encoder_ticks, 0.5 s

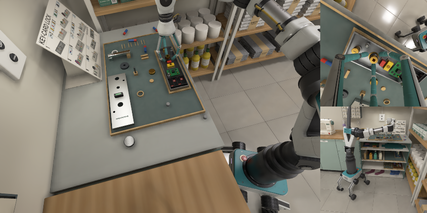R joints 120 55 -100 77 -81 97 84, 635 -343 895, -1 1 -100, -46 89 1, 38, tips 0 -25 199, 22 13 200, -22 13 199. Torso joints 189. Base. Camera 476 307 1466, 19 -50 -84, -97 -24 -7
3418,2679,905,2927,1130,3152,3002,38,0,-25,199,22,13,200,-22,13,199,189,0,0,2048

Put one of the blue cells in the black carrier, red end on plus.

3452,2656,923,2879,1139,3207,2940,29,0,-21,199,18,10,200,-18,11,199,189,0,0,2048
